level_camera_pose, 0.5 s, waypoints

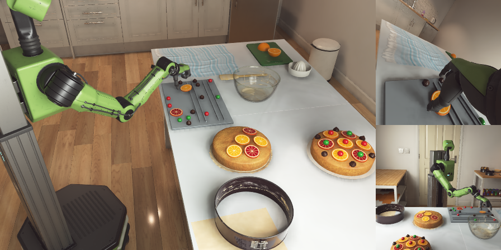R -28 863 1513, 17 96 23, 53 -29 80, 55, tips 15 -1 124, 15 95 125, 6 43 74, -10 40 66. Base. Camera 907, 0 61 80, 100 0 0
R493716628517596523553471580055t500500500i500500500m500500500r500500500 B500500500

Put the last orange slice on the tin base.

R493718628517596524553471580055i500499500
